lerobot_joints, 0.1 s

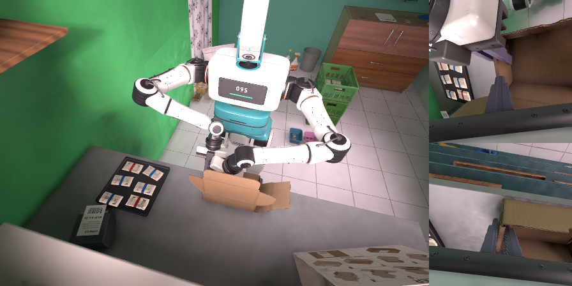R joints 102 20 -116 123 -120 72 -72, 423 -52 30, 45 2 -89, -6 100 -1, 13. L joints 89 27 -93 97 -82 59 -109, 465 -38 84, 3 -49 -87, -6 87 -49, 0. Torso joints 307. Base. Camera 906 124 878, -63 -20 -75, -32 95 2
{"right_j1.pos": 101.9, "right_j2.pos": 20.0, "right_j3.pos": -115.8, "right_j4.pos": 123.5, "right_j5.pos": -120.3, "right_j6.pos": 72.2, "right_j7.pos": -72.1, "right_grip.pos": 11, "left_j1.pos": 89.1, "left_j2.pos": 26.8, "left_j3.pos": -92.9, "left_j4.pos": 96.6, "left_j5.pos": -81.8, "left_j6.pos": 58.6, "left_j7.pos": -109.0, "left_grip.pos": 0, "t1.pos": 307.1, "forward.pos": 0.0, "left.pos": 0.0, "turn_left.pos": 0.0}

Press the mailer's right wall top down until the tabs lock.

{"right_j1.pos": 102.0, "right_j2.pos": 20.0, "right_j3.pos": -115.9, "right_j4.pos": 123.9, "right_j5.pos": -120.7, "right_j6.pos": 72.4, "right_j7.pos": -71.7, "right_grip.pos": 18, "left_j1.pos": 91.2, "left_j2.pos": 25.1, "left_j3.pos": -92.7, "left_j4.pos": 95.9, "left_j5.pos": -81.4, "left_j6.pos": 61.8, "left_j7.pos": -107.0, "left_grip.pos": 0, "t1.pos": 306.7, "forward.pos": 0.0, "left.pos": 0.1, "turn_left.pos": 0.0}
